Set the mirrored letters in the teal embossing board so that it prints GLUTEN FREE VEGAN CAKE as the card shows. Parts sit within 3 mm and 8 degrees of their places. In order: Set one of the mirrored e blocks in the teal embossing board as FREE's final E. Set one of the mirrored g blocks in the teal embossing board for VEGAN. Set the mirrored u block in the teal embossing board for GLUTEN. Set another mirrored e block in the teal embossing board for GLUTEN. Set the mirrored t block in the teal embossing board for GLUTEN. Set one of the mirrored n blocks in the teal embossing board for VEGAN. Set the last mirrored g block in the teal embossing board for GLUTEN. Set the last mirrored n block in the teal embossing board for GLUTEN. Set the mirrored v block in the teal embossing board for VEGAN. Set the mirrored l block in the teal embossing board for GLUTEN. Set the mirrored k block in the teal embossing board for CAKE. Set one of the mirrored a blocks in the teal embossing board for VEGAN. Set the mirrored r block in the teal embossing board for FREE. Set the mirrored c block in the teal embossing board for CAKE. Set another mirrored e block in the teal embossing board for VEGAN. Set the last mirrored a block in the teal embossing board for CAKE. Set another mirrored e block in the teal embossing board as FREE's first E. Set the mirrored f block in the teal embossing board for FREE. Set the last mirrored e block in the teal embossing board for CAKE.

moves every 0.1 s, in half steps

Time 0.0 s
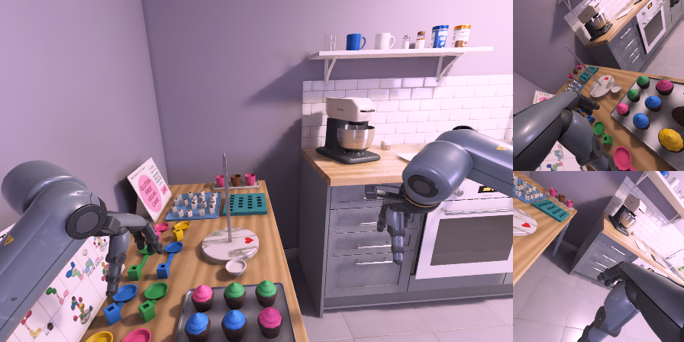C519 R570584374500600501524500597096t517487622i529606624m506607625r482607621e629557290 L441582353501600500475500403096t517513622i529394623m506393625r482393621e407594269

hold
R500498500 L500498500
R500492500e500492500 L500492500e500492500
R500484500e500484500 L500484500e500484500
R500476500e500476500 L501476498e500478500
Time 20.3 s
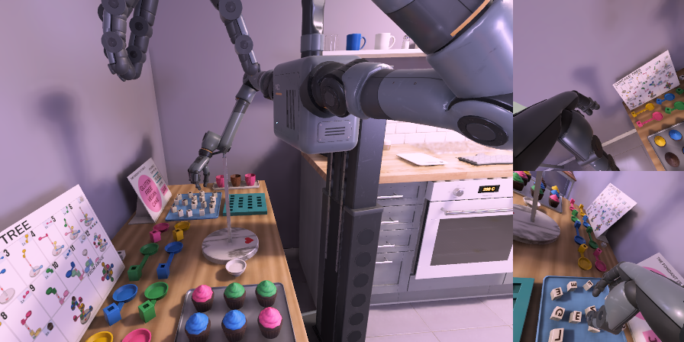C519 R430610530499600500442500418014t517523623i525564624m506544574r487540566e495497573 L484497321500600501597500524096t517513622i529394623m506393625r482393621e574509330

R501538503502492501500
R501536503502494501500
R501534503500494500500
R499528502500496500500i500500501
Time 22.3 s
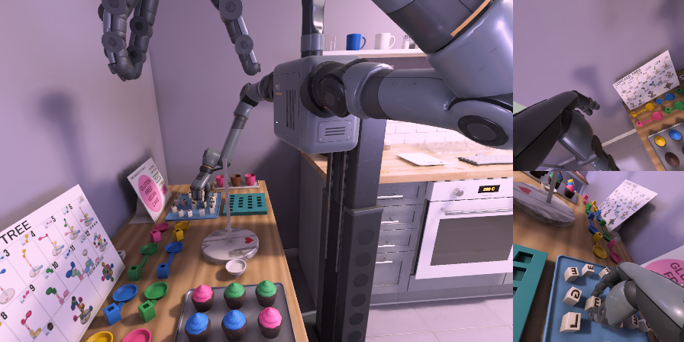C519 R430631531498600501451500413007t517529624i525561626m506544575r487540567e491513572 L484497321500600501597500524096t517513622i529394623m506393625r482393621e574509330

R500500500t501509497i499491496m500500497r500500497
R500498500t501512497i499489496
R500492500m500500497r500500497
R500484500t502511497i499489496m500500497r500500497
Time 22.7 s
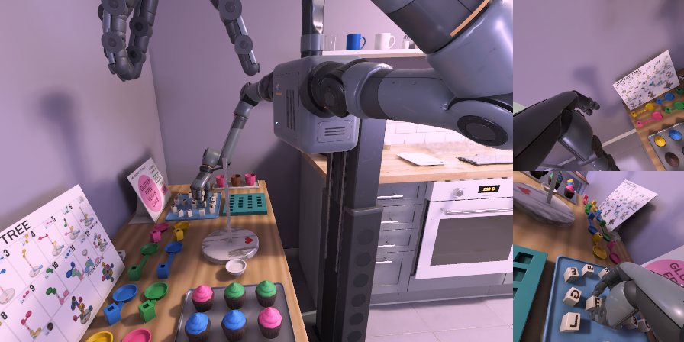C519 R430630531498600501451500413005t515530623i525561625m506544571r487540563e491513572 L484497321500600501597500524096t517513622i529394623m506393625r482393621e574509330

R501474498t503511497m500500497r500500497
R503464499500498500500m500500497r500500497
R504460500500494500500
R514464497498482499500m500500497r500500497
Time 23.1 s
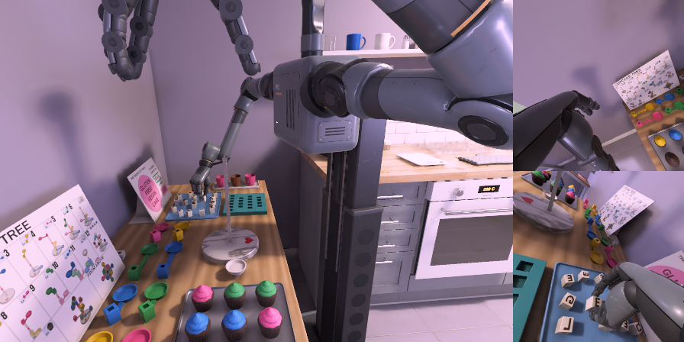C519 R431622530498600501454500411005t516530623i525561625m506544568r487540560e492507573 L484497321500600501597500524096t517513622i529394623m506393625r482393621e574509330

R528474494498468499500
R541488491501454498500
R552498489501442498500t503511497m500500497r500501499
R557500489501436498500
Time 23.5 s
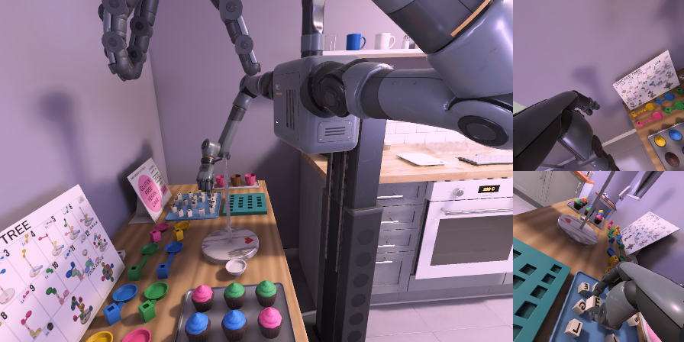C519 R440620528498600501488501401005t516530623i525561625m506544565r487541558e491503572 L484497321500600501597500524096t517513622i529394623m506393625r482393621e574509330

R558500489499434497500
R558500489499434497500t504511497i499488496m500501499r500501499
R559502487501434498500
R557500487501434498500
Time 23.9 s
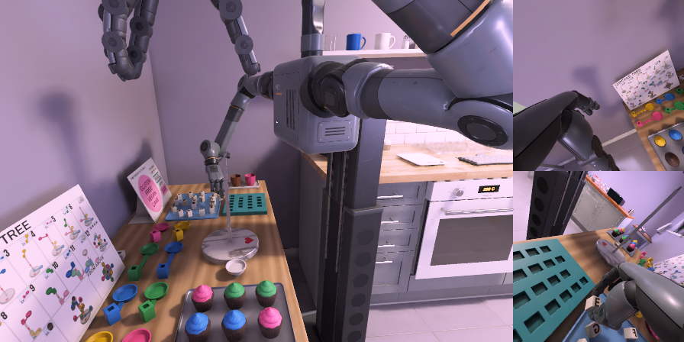C519 R452620525498600501536501407006t517530623i525561625m506545563r487542557e489503572 L484497321500600501597500524096t517513622i529394623m506393625r482393621e574509330

R557500489501432498500
R557500489501432498500
R557500487500434500500
R559500487499434497500e481502492
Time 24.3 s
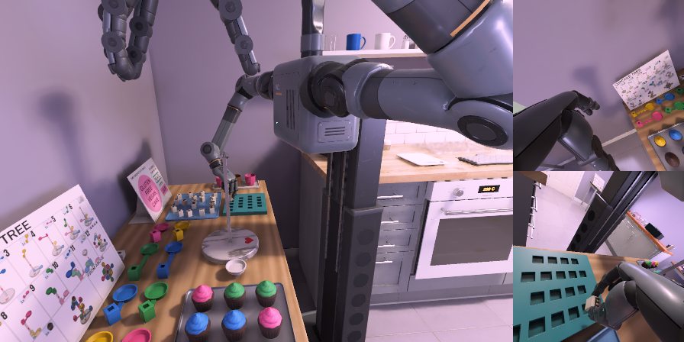C519 R464620523498600500576502435006t517530623i525561625m506545563r487542557e487504570 L484497321500600501597500524096t517513622i529394623m506393625r482393621e574509330

R557500489501436498500e478504491
R548502489501444498500
R538506492500456500500
R524514495500472500500
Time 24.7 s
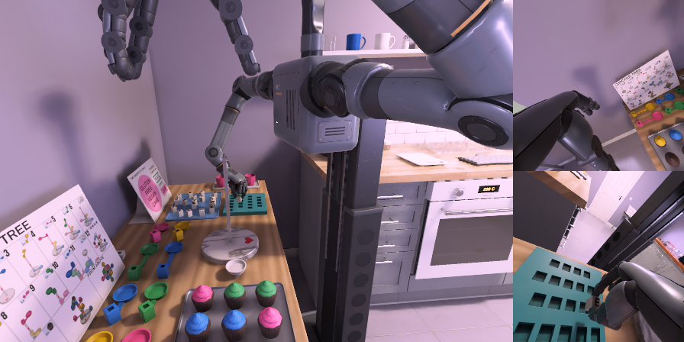C519 R474621521498600500594502467006t517530623i525561625m506545563r487542557e483505569 L484497320500600501597500524096t517513622i529394623m506393625r482393621e574509330

R514518497501486498500
R505524498501494498500
R502526501
R500518500
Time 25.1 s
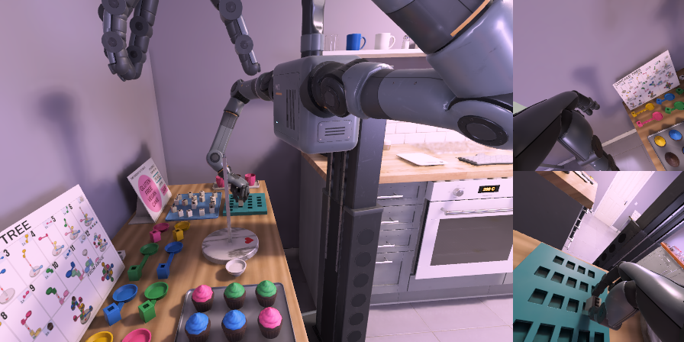C519 R475626521499600500596501471006t517530623i525561625m506545563r487542557e481509567 L484497321500600501597500524096t517513622i529394623m506393625r482393621e574509330

hold
hold
hold
R500502500500496500500
R497506501500492500500
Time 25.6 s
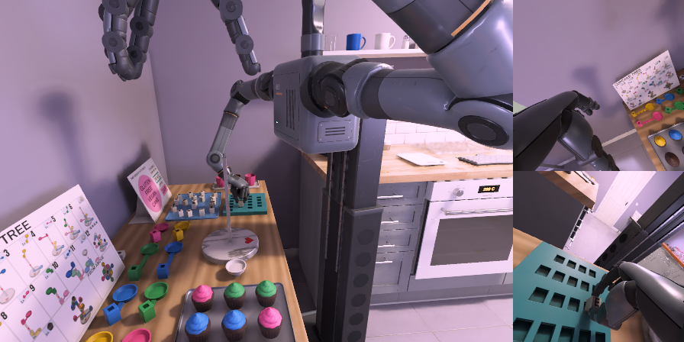C519 R475626521499600500596501473006t517530623i525561625m506545563r487542557e481510567 L484497321500600501597500524096t517513622i529394623m506393625r482393621e574509330

R497508503500494500500
R497508501
R500510500
R500510500
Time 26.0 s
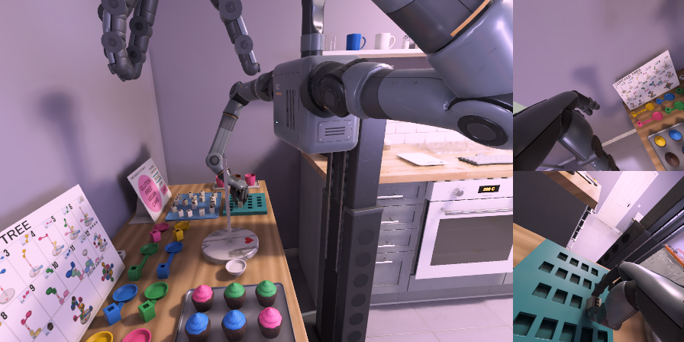C519 R474628521499600500597501475006t517530623i525560625m506545563r487542557e480512566 L484497321500600501597500524096t517513622i529394623m506393625r482393621e574509330

R502508501
R502504501
hold
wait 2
Rt501506498i499494498
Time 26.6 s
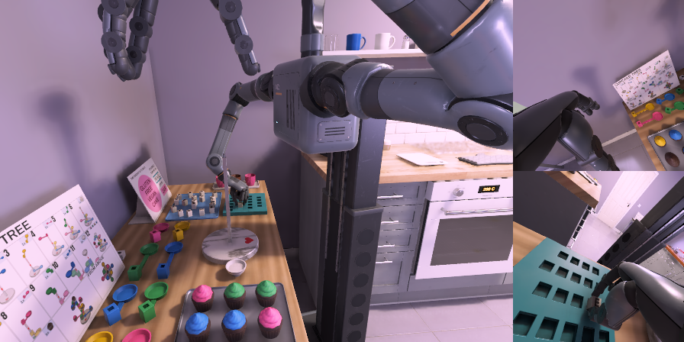C519 R474629521499600500597501475006t517530623i525560625m506545563r487542557e479512566 L484497321500600501597500524096t517513622i529394623m506393625r482393621e574509330

R500502500t500501500i500501500
Rt500499500
R500502500t500499500i500502500
Rt500498500i500502500
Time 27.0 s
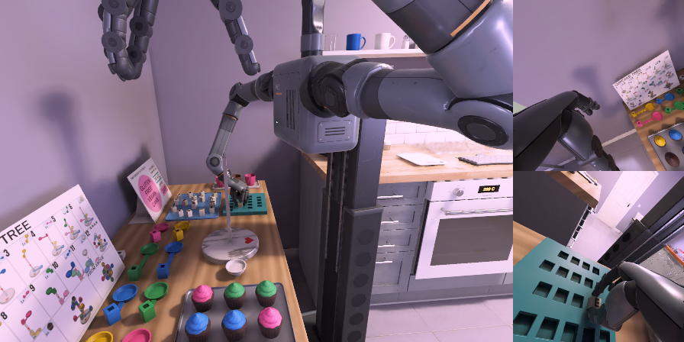C519 R474629521499600500597501475009t516528624i525562625m506545563r487542557e479513566 L484497321500600501597500524096t517513622i529394623m506393625r482393621e574509330

R500498500t500497500i500503500
R500496500t501494500i501506500m500499504r500499504
R500494500t501496500m500498507r500499505
R500486500t500498500i500504500m500498507r500499505
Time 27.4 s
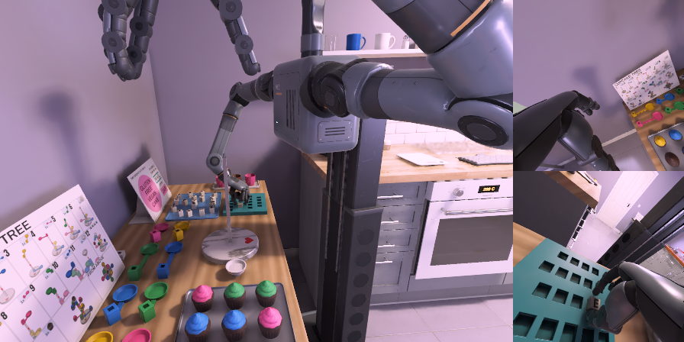C519 R475629521499600500597501475016t517523624i525568625m506543568r487541561e480512566 L484497321500600501597500524096t517513622i529394623m506393625r482393621e574509330

R500476500m500500506r500500506
R496472500m500501505r500500505
R487472501500504500500r500500504
R465478505500512500500
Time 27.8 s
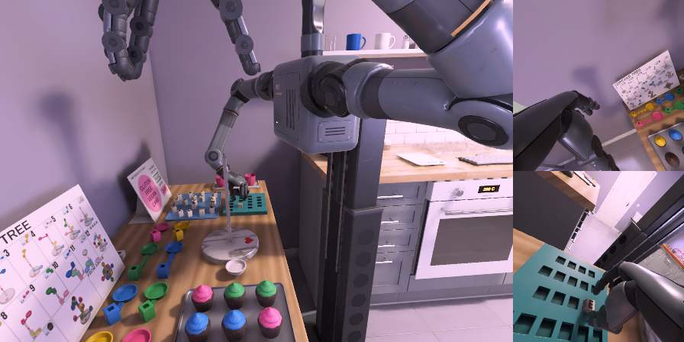C519 R473623521499600500596501474017t516523624i525569625m506544574r487541566e481508567 L484497321500600501597500524096t517513622i529394623m506393625r482393621e574509330

R437488511500520500500m500500501
R407498516500530500500
R387504518498538499500
R393510519498538499500
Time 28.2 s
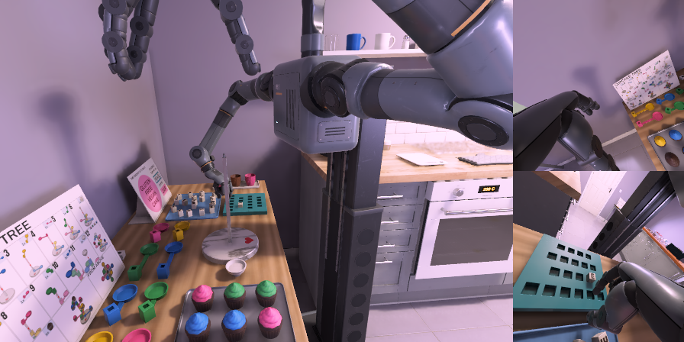C519 R452622525499600500587501451017t516523624i526569625m506544575r487541567e479510566 L484497321500600501597500524096t517513622i529394623m506393625r482393621e574509330

R412514514500530500500
R442516509501520503500
R465514505501512503500
R486508503
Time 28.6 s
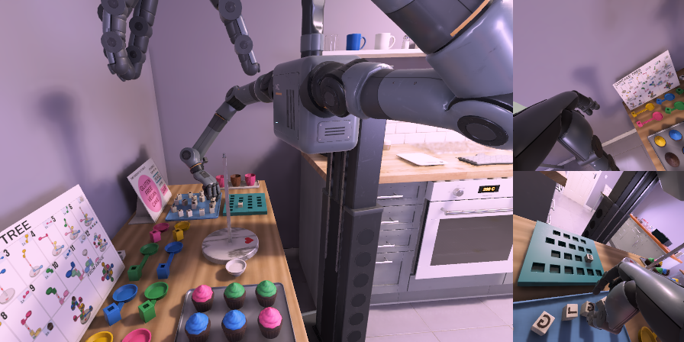C519 R441625527499600500580501439017t516523624i526569625m506544575r487541567e475516563 L484497321500600501597500524096t517513622i529394623m506393625r482393621e574509330

hold
hold
hold
R499512502500508500500t500505500i499496500e495502496
R499526502500514500500
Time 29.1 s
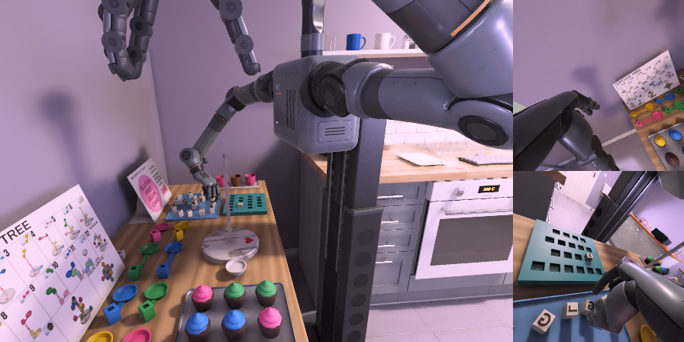C519 R441626527499600500578501438016t516524624i525568625m506544575r487541567e475517562 L484497321500600501597500524096t517513622i529394623m506393625r482393621e574509330

R500526500t500505500i499495500
R502520501t500504500i499495500
R500512500t500504500i499495500
Rt500504500i499495500
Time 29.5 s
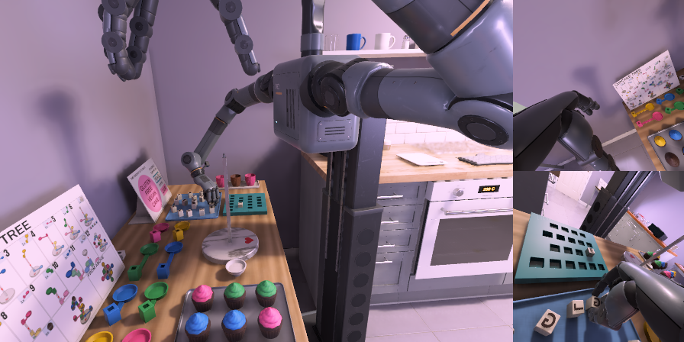C519 R440630527499600500576501435007t516529624i525562625m506544575r487541567e474519561 L484497321500600501597500524096t517513622i529394623m506393625r482393621e574509330

Rt501502499i500498499
R500498500t501506498i499494497m500500498r500500498
R500496500t501511497i499490496m500500497r500500497
R500494500t501511497i499489496
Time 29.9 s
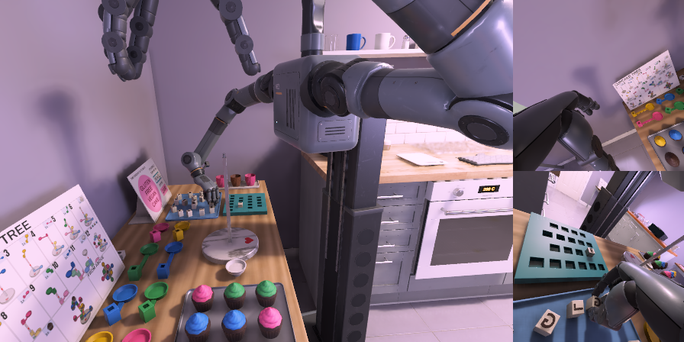C519 R441630527499600500576501435006t516530623i525561624m506544573r487541565e474519561 L484497321500600501597500524096t517513622i529394623m506393625r482393621e574509330

R500484500t502511497i499490497m500500497r500500497
R500474500m500500497r500500497
R500464500500502500500m500500497
R503460499498506499500i499489496m500500497r500500497
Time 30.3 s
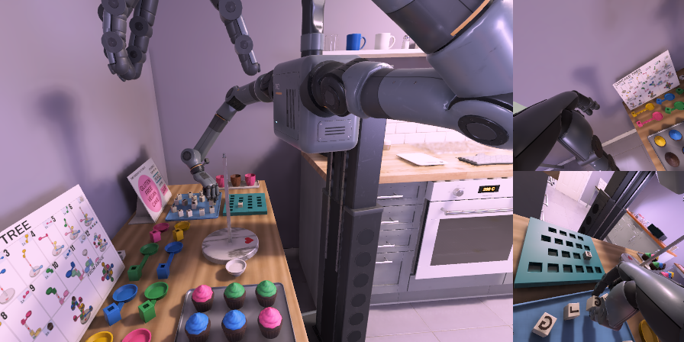C519 R441625527499600500575501434005t516531623i525561625m506544569r487541561e476515563 L484497321500600501597500524096t517513622i529394623m506393625r482393621e574509330

R510464502498518499500
R520474504500534500500m500500497r500501497
R528486505500550500500
R535496504500564500500m500500497r500501498
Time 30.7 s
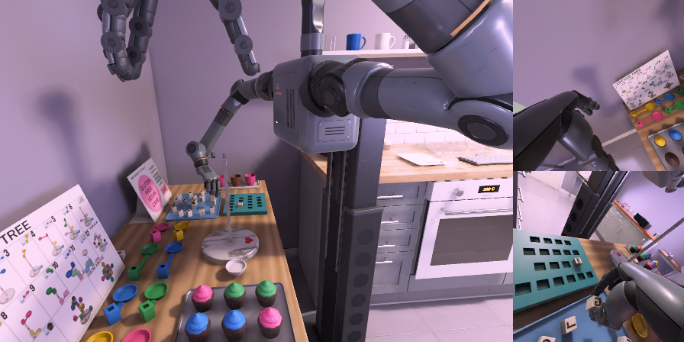C519 R443620527498600500562501422005t515531623i525561624m506544567r487541559e482509568 L484497320500600501597500524096t517513622i529394623m506393625r482393621e574509330

R539500505500570500500
R539500505498570499500
R539500505498570499500m500501499r500501499
R537500504497570501500
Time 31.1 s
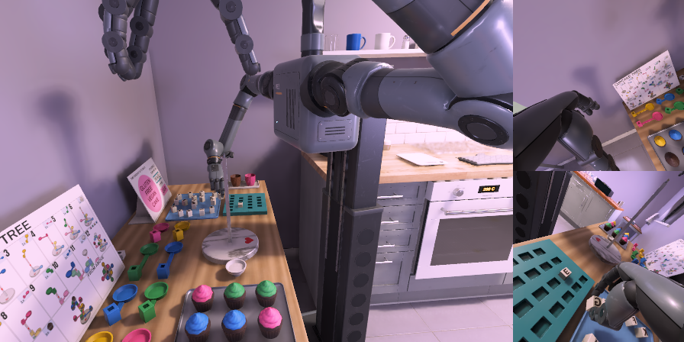C519 R452620529500600500510500401005t515531623i525561624m506544564r487542557e493501573 L484497321500600501597500524096t517513622i529394623m506393625r482393621e574509330

R533500505499560502500
R528500505500550500500
R524500505499546502500
R519502506501538503500
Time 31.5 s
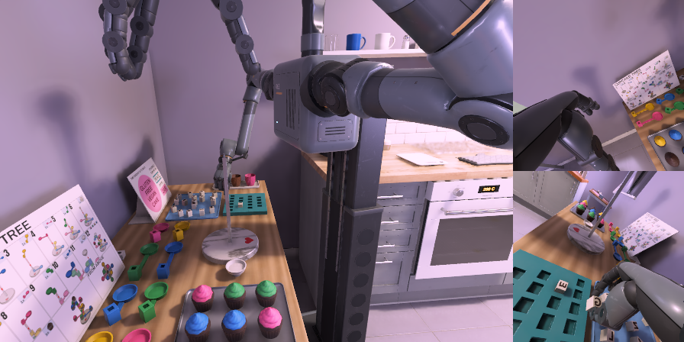C519 R458619530499600499470499405005t515531623i525561624m506545564r486543557e500494574 L484497321500600501597500524096t517513622i529394623m506393625r482393621e574509330

R517502505502530501500
R514500503502526501500
R514500503500526500500
R516500504500524500500
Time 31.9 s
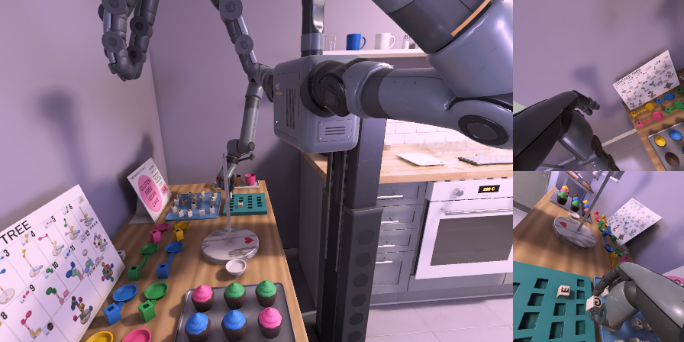C519 R462620530499600500453499412005t515531623i525561624m506545564r486543557e501490574 L484497321500600501597500524096t517513622i529394623m506393625r482393621e574509330

R516500504502526501500
R519500506503534499500t504510498
R524500505501538498500
R524500505501540498500
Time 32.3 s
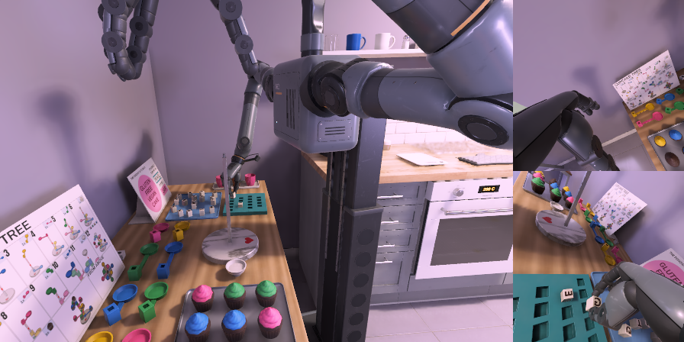C519 R466620531499600500435499424006t516531623i525561624m506545564r486543557e501488573 L484497321500600501597500524096t517513622i529394623m506393625r482393621e574509330

R529500508501550498500
R537500509500562500500
R544500509500570500500
R544500509501570498500
